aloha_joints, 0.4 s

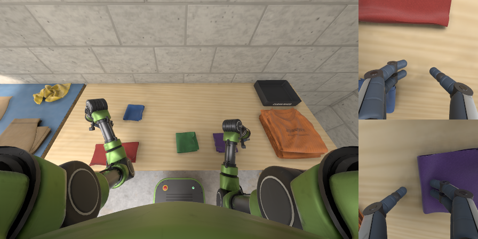R joints 9 -8 119 -50 -97 -111, 395 -379 26, 0 -17 -98, 1 98 -17, 47, tips 0 -33 146, 12 32 147, -12 31 147. L joints 26 13 105 -37 -96 -127, 478 490 74, 0 2 -100, -1 100 2, 46, tips 0 32 146, 12 -31 147, -12 -31 147. Torso joints 580. Base. Head 0 58. Camera 102 1 771, 53 0 -85, 0 -100 0
[0.454, 0.230, 1.839, -0.641, -1.679, -2.213, 0.37, 0.000, 0.032, 0.146, 0.012, -0.031, 0.147, -0.012, -0.031, 0.147, 0.158, -0.139, 2.080, -0.869, -1.698, -1.946, 0.37, 0.000, -0.033, 0.146, 0.012, 0.032, 0.147, -0.012, 0.031, 0.147, 0.580, 0.000, 0.000, 0.000, 0.000, 1.011]

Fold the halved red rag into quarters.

[0.664, 0.086, 2.011, -0.524, -1.653, -2.354, 0.37, 0.000, 0.033, 0.146, 0.012, -0.030, 0.147, -0.012, -0.031, 0.147, 0.176, -0.137, 2.078, -0.865, -1.684, -1.957, 0.37, 0.000, -0.033, 0.146, 0.012, 0.031, 0.147, -0.012, 0.031, 0.147, 0.580, 0.000, 0.000, 0.000, 0.000, 1.012]
